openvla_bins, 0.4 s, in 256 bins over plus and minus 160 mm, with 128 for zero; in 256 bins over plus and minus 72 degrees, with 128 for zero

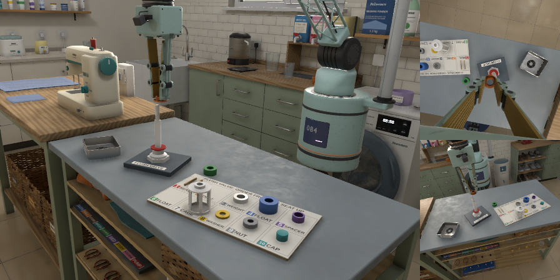R -150 -150 1092, -2 95 32, -70 -24 67, 28. Camera 477, 3 -94 -33

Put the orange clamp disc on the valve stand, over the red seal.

120 130 138 128 128 128 28
